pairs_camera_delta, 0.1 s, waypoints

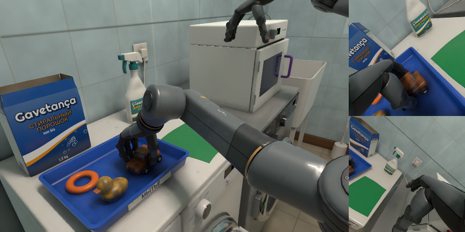R 221 -241 687, 4 90 43, -77 -24 59, 96, tips 17 -13 122, 29 106 124, 6 107 125, -18 107 121. L -88 114 623, 4 91 42, 78 24 -58, 55, tips 17 -9 124, 27 -81 125, 6 -79 124, -16 -82 121. Camera 396, -4 -90 -43

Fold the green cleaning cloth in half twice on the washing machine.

R: position x=+0 y=+0 z=+0 | L: position x=+0 y=-1 z=+0 grip=+2 thumb thumb_x=+0 thumb_y=-1 thumb_z=+0 index index_x=+1 index_y=-3 index_z=+0 middle middle_x=+0 middle_y=-3 middle_z=+0 ring ring_x=-1 ring_y=-2 ring_z=+0
